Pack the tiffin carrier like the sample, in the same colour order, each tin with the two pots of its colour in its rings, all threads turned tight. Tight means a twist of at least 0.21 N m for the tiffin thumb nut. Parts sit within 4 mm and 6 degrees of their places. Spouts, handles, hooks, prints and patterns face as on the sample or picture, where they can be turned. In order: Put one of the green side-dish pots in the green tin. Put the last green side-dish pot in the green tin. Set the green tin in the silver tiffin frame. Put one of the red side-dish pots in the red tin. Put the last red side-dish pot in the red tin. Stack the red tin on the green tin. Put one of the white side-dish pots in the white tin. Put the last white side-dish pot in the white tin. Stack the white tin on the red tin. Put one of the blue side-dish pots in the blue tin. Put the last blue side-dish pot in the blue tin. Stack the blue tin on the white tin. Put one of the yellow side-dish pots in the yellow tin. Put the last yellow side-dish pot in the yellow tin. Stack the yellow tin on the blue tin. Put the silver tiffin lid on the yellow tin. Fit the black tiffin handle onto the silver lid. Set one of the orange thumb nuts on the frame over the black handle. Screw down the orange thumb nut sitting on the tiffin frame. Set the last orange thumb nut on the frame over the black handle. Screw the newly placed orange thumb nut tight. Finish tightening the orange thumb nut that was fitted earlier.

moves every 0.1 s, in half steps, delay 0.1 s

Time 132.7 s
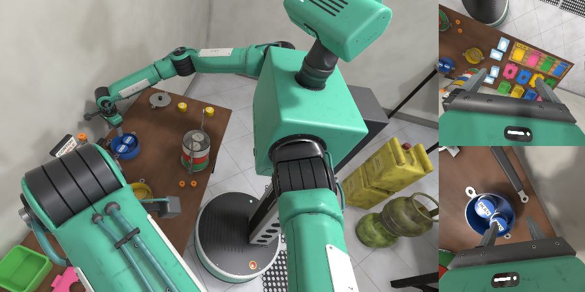C551 R404722439501600500424500565064e486631468 L473606277499600499493499400110e541572215

R501502504500502500500
hold
R504498502
hold
hold
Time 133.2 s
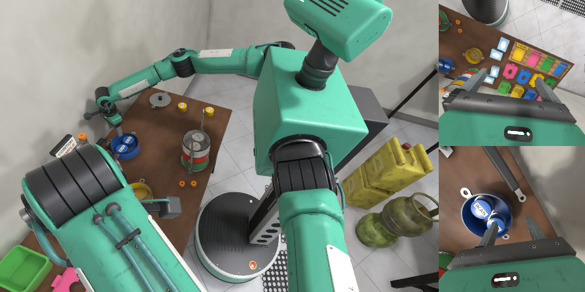C551 R404722439501600500424500565064e486632467 L473606277499600499493499400110e541572215

hold
R502522499498500501460
R502546499498500501460
R502562499498500501460
R500560500500500503481
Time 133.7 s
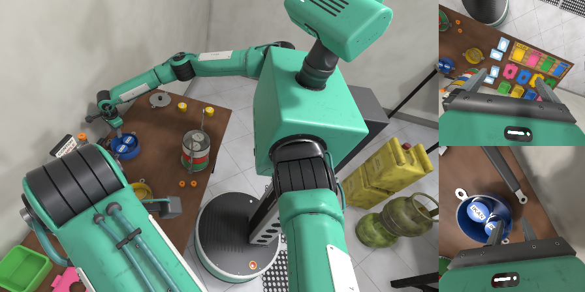C551 R404730439500600499424501565022e486636462 L473606277499600499493499400110e541572215

R503550500
R503534500
R501514502500500500500
R504504502
hold
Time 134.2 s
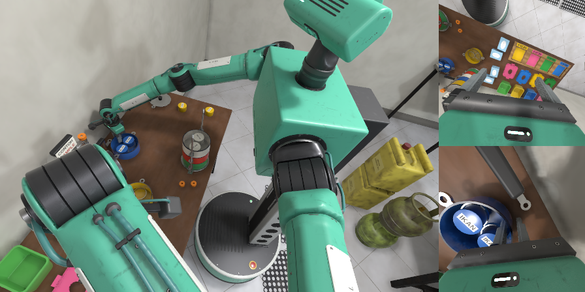C551 R403739439500600499424500565021e486641454 L473606277499600499493499400110e541572215

hold
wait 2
R504496502
hold
R504496502
hold
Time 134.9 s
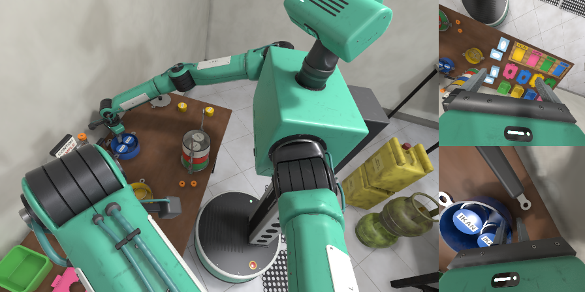C551 R404738439500600499424500565021e486641455 L473606277499600499493499400110e541572215

hold
R506496500500500500492
hold
R503498500500500500494
R503498500
R503498500500500500497
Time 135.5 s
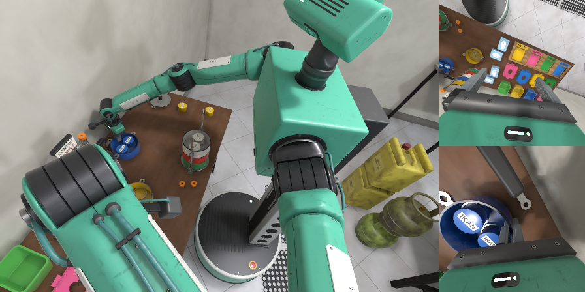C551 R404738439500600500424500565006e486641455 L473606277499600499493499400110e541572215

hold
hold
hold
R504486502498500501497
R504468502
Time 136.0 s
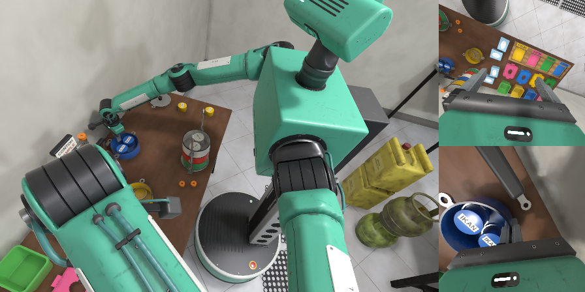C551 R404738438500600500424500566003e486641456 L473606277499600499493499400110e541572215

R507444502500500500500
R510426499
R516418500
R523420499e504452554
R534422497e509452558
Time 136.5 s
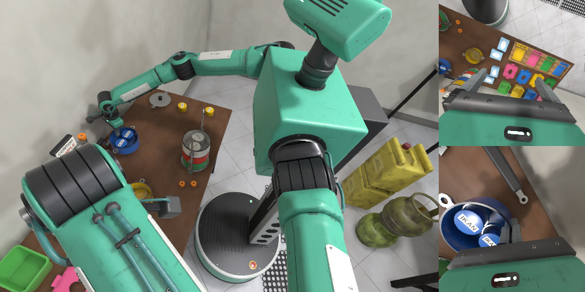C551 R406723439499600500425499566003e487630471 L473606277499600499493499400110e541572215

R543422495e513454559
R556422495499498498500
R566422494
R577422493
R589424491
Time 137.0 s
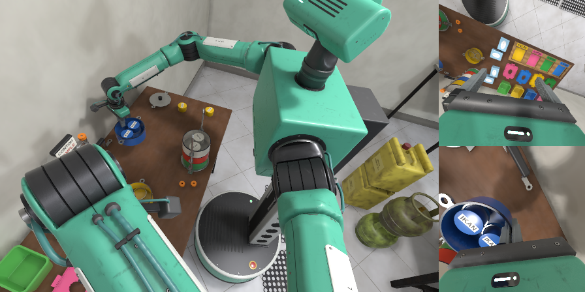C551 R421702437499600500424499565003e493618489 L473606277499600499493499400110e541572215

R598424489497498497500
R602422488
R605422488500498497500
R606422490500496497500
R608424488e539466540
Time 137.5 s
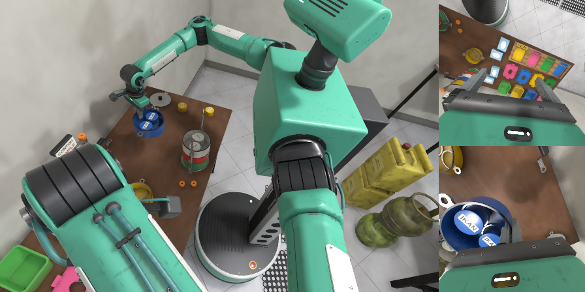C551 R447682434499600500423499563003e505609505 L473606277499600499493499400110e541572215

R608424488499498498500e538466536
R605424488499498498500e537464534
R606424490
R605426488500498497500
R606432487
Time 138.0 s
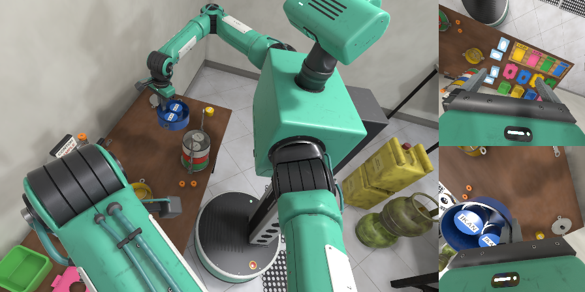C551 R471665432499600500422499562003e515600514 L473606277499600499493499400110e540573215

R602454488
R590478490
R567504493e512500508
R536520496e504504505
R514522498
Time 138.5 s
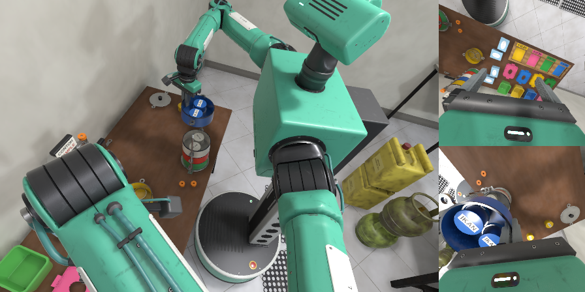C551 R493658429499600501421499562003e520598517 L473606277499600499493499400110e540571215

R504512499497500497500
R503500500
hold
hold
hold
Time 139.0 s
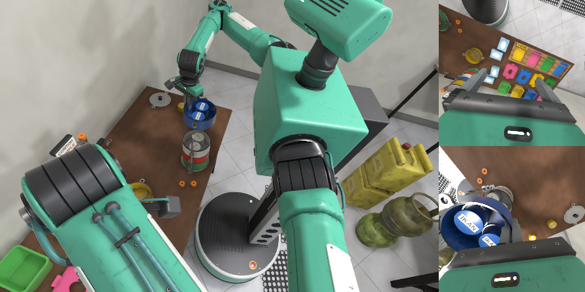C551 R493661429500600500421500562003e520599517 L473606277499600499493499400110e541572215

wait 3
R502498499
hold
hold
R503498500
hold
hold
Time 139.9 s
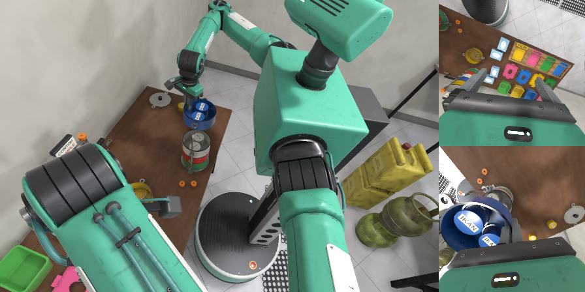C551 R493662429500600500421500562003e520600517 L473606277499600499493499400110e541572215

R502510499499500498500
R500526500497502497500
R500536500
R500538500
R503532500
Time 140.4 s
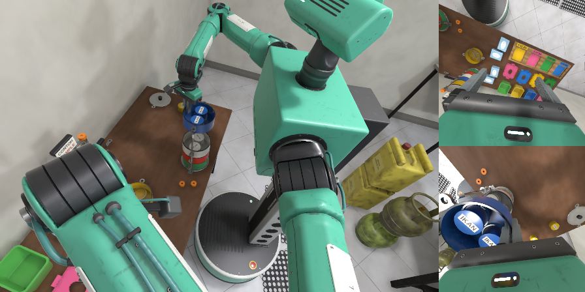C551 R492669429501600500422501562003e519603517 L473606277499600499493499400110e541572215

R504524499
R504510499
R503502500
hold
hold
hold
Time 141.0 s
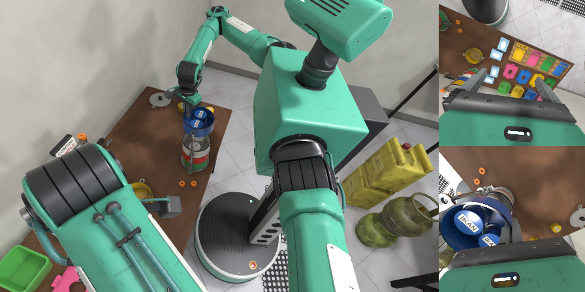C551 R492672429501600499422501562003e519605517 L473606277499600499493499400110e541572215

R503506500
R503516500498502501500
R503526500
R504532502
R503542500
R503550500e495518494
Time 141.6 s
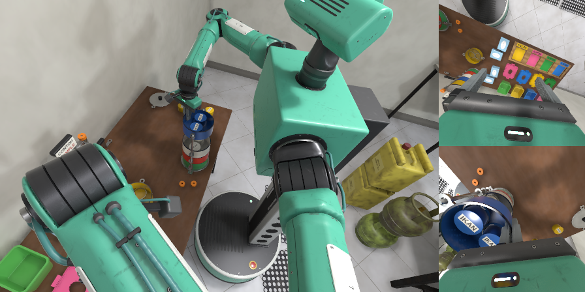C551 R493679429500600499422500563003e519609516 L473606277499600499493499400110e541572215

R503554500
R503552500
R503548500
R503540500
R503530500
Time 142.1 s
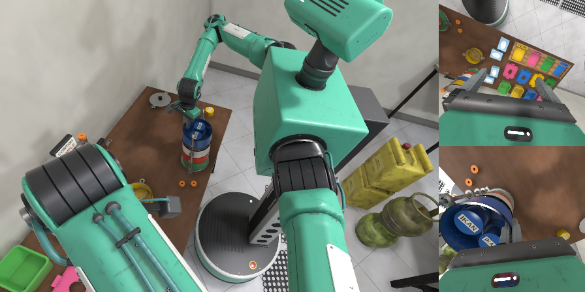C551 R493693429500600499422500563003e519615515 L473606277499600499493499400110e541572215

R503520500
R503510500
hold
hold
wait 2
R503500500500500500533
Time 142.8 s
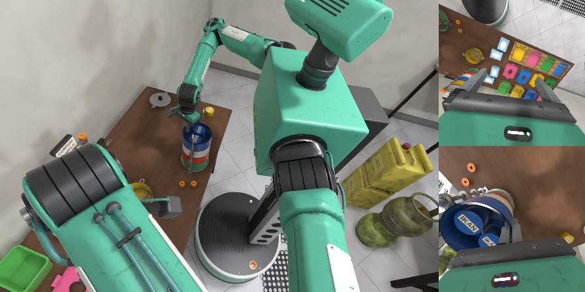C551 R493697429500600499422501563003e518617514 L473606277499600499493499400110e540572215

R503496500
R503478500
R503454503
R501424504e503458510
R501406510
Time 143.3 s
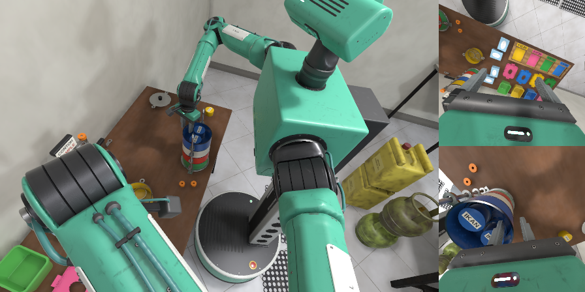C551 R493691429500600499422501563036e519613516 L473606277499600499493499400110e540572215

R499406533
R495424562500496500500
R490472591500490500500
R489520608500486500500
R487556612500482500500
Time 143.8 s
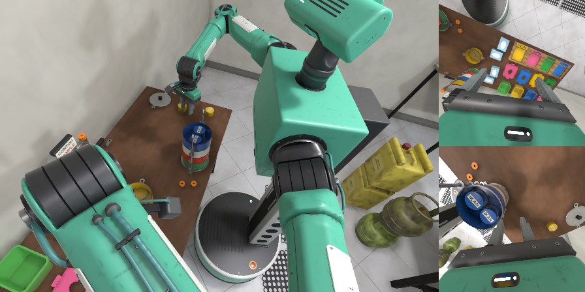C551 R490676446500600499419501558036e536605526 L473606277499600499493499400110e541572215

R485572609501478502500e569502523
R485578607503474500500
R486576605503474500500
R489576606501474502500
R489576606501472502500
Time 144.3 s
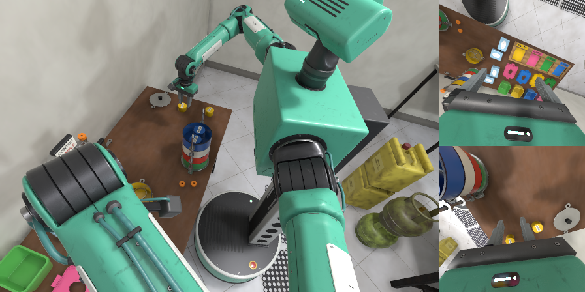C551 R486696474500600500408501539036e552606530 L473606277499600499493499400110e540572215

R486576605501472502500
R485576604501474502500
R488574601501476502500
R489570596501480502500e489512496
R490558581500484500500e483508496
